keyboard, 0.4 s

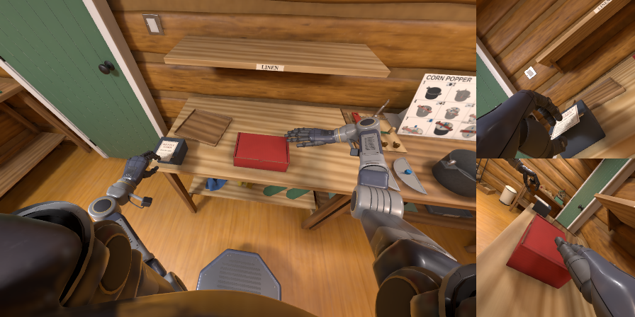R 301 558 467, -30 95 10, -90 -32 30, 28, tips 56 104 75, 26 140 101, 4 153 102, -18 145 97, -40 123 85. L -339 538 377, 11 72 68, -11 69 -71, 24, tips 15 -28 124, 24 -67 125, 7 -66 125, -10 -40 66, -21 -39 59. Base. Head 8 53. Camera 636, 0 80 60, 100 0 0

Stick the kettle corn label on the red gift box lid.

L> a3 f2 w2 q1 z3 middle 0 -1 0 little -1 0 0
